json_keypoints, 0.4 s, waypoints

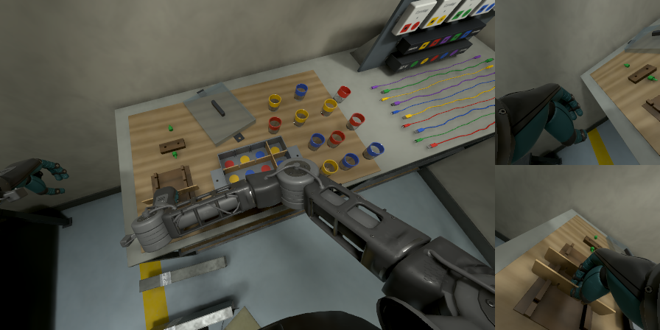R 427 181 55, 0 0 -100, 100 -2 0, 0, tips 15 38 124, 24 54 125, 7 54 125, -10 40 66. L 547 420 200, 0 0 -100, -100 1 0, 27, tips 15 -26 124, 23 -68 125, 6 -68 125, -10 -40 66. Base. Camera 216 -20 699, 38 -14 -91, -33 -94 0
{"right": {"points": [426.9, 181.1, 175.4, 416.6, 180.9, 55.4, 436.8, 180.5, 55.4], "thumb": [15.0, 38.4, 124.4], "index": [23.8, 53.5, 125.5], "middle": [6.5, 53.7, 125.1], "ring": [-9.8, 40.2, 65.8]}, "left": {"points": [546.7, 419.9, 320.3, 522.9, 420.1, 200.4, 570.1, 419.8, 200.3], "thumb": [14.7, -25.7, 124.2], "index": [23.4, -67.7, 125.0], "middle": [6.2, -68.1, 125.1], "ring": [-10.1, -40.1, 65.9]}, "base": [0.0, 0.0, 0.000]}

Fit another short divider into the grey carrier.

{"right": {"points": [426.8, 180.9, 188.0, 416.4, 180.6, 68.0, 436.9, 180.2, 68.0], "thumb": [17.0, 54.8, 118.8], "index": [21.8, 47.5, 122.5], "middle": [5.5, 47.6, 121.9], "ring": [-9.8, 40.2, 60.6]}, "left": {"points": [546.7, 419.8, 320.3, 522.7, 420.0, 200.3, 570.2, 419.6, 200.2], "thumb": [14.8, -25.4, 124.3], "ring": [-10.2, -40.1, 66.0]}}
